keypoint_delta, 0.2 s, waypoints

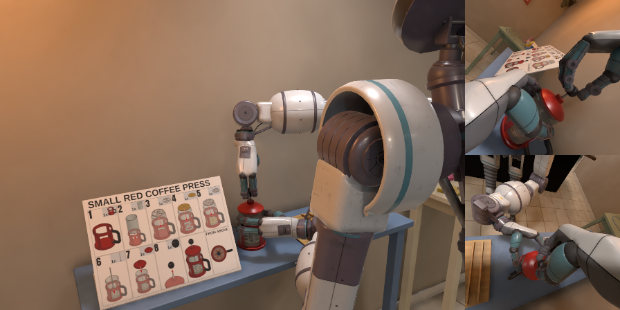R 49 492 1203, 7 94 34, -19 35 -92, 17, tips 21 37 153, 34 72 154, 8 77 154. L 52 592 1198, -56 13 82, 82 -1 57, 81, tips 21 -9 153, 30 -107 155, 6 -112 155. Base. Camera 699, -1 29 96, 100 3 0

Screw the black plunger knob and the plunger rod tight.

R481504509540505464527495499t503525492i498491497m500488495 L500500500487501492511501508t501481499i500514500m500505500 B500500500
